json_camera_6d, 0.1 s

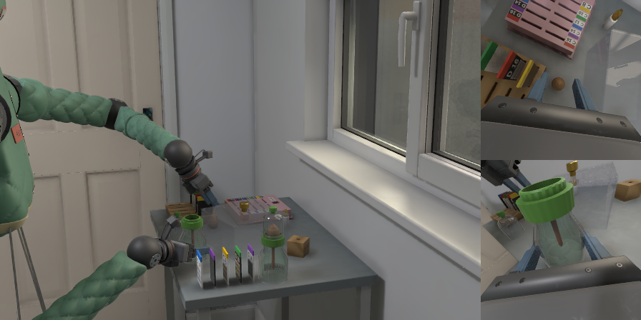R -134 247 1771, 54 5 84, 83 12 -54, 78. L -90 137 2001, 48 75 46, 49 21 -85, 48. Base. Camera 709, -2 -97 -25
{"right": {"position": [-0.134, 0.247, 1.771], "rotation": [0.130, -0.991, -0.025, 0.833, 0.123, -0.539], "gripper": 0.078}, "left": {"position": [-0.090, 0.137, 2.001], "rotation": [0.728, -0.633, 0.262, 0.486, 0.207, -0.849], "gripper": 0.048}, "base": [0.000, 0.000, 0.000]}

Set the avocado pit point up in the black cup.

{"right": {"position": [-0.134, 0.246, 1.770], "rotation": [0.129, -0.991, -0.028, 0.833, 0.124, -0.539], "gripper": 0.070}, "left": {"position": [-0.089, 0.151, 2.006], "rotation": [0.727, -0.634, 0.263, 0.485, 0.204, -0.850], "gripper": 0.048}, "base": [0.000, 0.000, 0.000]}
